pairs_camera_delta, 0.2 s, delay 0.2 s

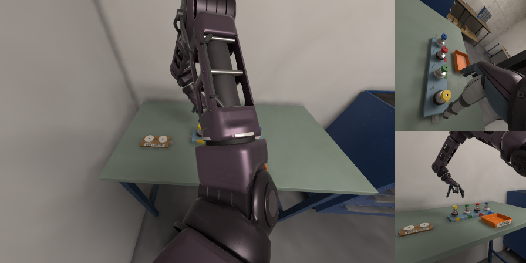R 22 -74 586, 0 69 72, 79 44 -42, 81, tips 13 -11 103, 20 89 104, 5 90 105, -8 34 56, -18 33 50. Base. Head -61 46. Camera 1370, 0 -69 -72

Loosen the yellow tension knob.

position x=-2 y=+36 z=+31 rotation rx=-0.1 ry=+2.3 rz=+2.4 grip=-25 thumb thumb_x=+0 thumb_y=+17 thumb_z=+1 index index_x=+0 index_y=-19 index_z=+1 middle middle_x=+0 middle_y=-18 middle_z=+0 ring ring_x=+0 ring_y=+0 ring_z=+0 little little_x=+0 little_y=+0 little_z=+0 | base forward=+0 left=+0 turn_left=+0.0
